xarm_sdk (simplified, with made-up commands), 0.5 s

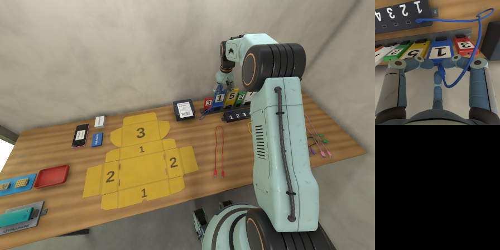R 620 -158 945, 7 -9 -99, 63 78 -3, 21, tips 0 -17 132, 17 8 132, -16 10 132. Base. Camera 43 192 1509, 56 -14 -82, -24 -97 0
arm.set_servo_cartesian([619.6, -157.9, 944.6, -178.5, 6.3, 141.4])
arm.set_gripper_position(124)
arm.move_thumb(0.0, -17.3, 132.3)
arm.move_index(17.2, 8.1, 132.2)
arm.move_middle(-15.8, 10.3, 132.1)
base.move(0.0, 0.0, 0.0)

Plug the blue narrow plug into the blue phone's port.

arm.set_servo_cartesian([619.0, -154.2, 955.0, -180.1, -0.1, 149.2])
arm.set_gripper_position(65)
arm.move_thumb(0.0, -12.8, 132.3)
arm.move_index(12.7, 7.3, 132.4)
arm.move_middle(-11.2, 6.4, 132.2)
